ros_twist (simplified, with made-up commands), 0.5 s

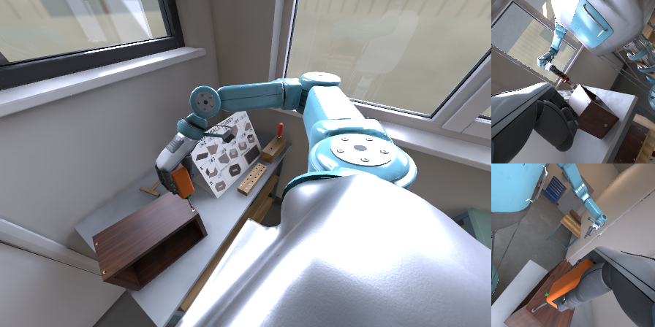R 371 -197 1128, 5 14 -99, 19 97 15, 38, tips 11 12 128, 23 65 129, 3 65 135. L 480 246 1089, 9 -36 -93, 32 89 -32, 0, tips 21 -44 81, 17 -48 124, 6 -43 74. Base. Head -57 46. Camera 77 -67 1479, 38 -59 -71, -84 -54 0

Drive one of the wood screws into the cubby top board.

right_twist: {linear: {x: 0.000, y: 0.000, z: 0.000}, angular: {x: 0.00, y: 0.00, z: 0.00}}
right_gripper: {position: 0.023}
right_thumb: {thumb_x: 0.000, thumb_y: 0.000, thumb_z: 0.000}
right_index: {index_x: 0.000, index_y: 0.000, index_z: 0.000}
right_middle: {middle_x: 0.000, middle_y: 0.000, middle_z: 0.000}
left_twist: {linear: {x: 0.000, y: 0.000, z: 0.000}, angular: {x: 0.00, y: 0.00, z: 0.00}}
left_gripper: {position: 0.000}
left_thumb: {thumb_x: 0.000, thumb_y: 0.000, thumb_z: 0.000}
left_index: {index_x: 0.000, index_y: 0.000, index_z: 0.000}
left_middle: {middle_x: 0.000, middle_y: 0.000, middle_z: 0.000}
cmd_vel: {linear: {x: 0.000, y: 0.000}, angular: {z: 0.000}}
head: {pan: 0.00, tilt: 0.00}
